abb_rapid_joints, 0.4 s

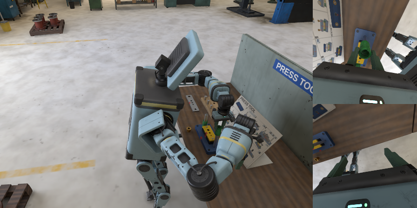R joints 131 73 -101 121 107 -100 50, 345 -350 315, 0 1 -100, 0 -100 -1, 110. L joints 100 6 -85 94 90 -95 3, 393 -45 215, 0 0 -100, -99 -10 0, 35. Torso joints 506. Base. Camera -54 -941 1087, 5 80 -60, 100 -6 0
T_ROB_R: MoveAbsJ [131.0,72.7,-101.1,121.5,107.3,-100.3,49.6], vmax, fine, tool0;
T_ROB_R: g_MoveTo 110.0;
T_ROB_L: MoveAbsJ [100.1,6.4,-85.3,93.6,90.1,-94.7,3.2], vmax, fine, tool0;
T_ROB_L: g_MoveTo 34.7;
Set_torso [505.6];
Set_base [0.0,0.0,0.0];

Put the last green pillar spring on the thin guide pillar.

T_ROB_L: MoveAbsJ [95.9,6.5,-89.7,93.9,85.1,-90.1,3.3], vmax, fine, tool0;
T_ROB_L: g_MoveTo 22.5;
Set_base [0.0,0.1,0.0];
